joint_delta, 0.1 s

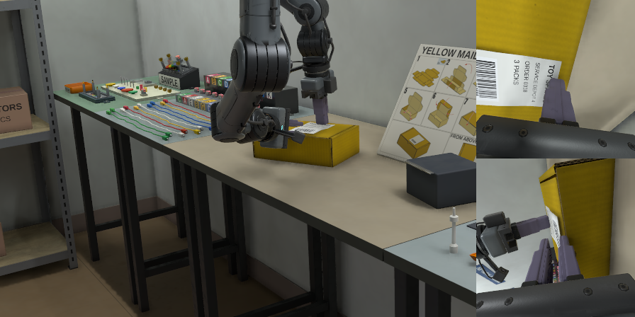R joints -15 12 -56 83 49 7 -75, 359 -44 912, 96 14 -25, -25 -4 -97, 14. L joints 72 -7 -123 57 -53 -7 77, 491 -26 907, 13 2 -99, 98 13 14, 0. Torso joints 631. Base. Camera -969 -1136 1327, 69 67 -27, 68 -73 -7

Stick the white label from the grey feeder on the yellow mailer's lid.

R492500504501489465500488 L497502500510501490507500
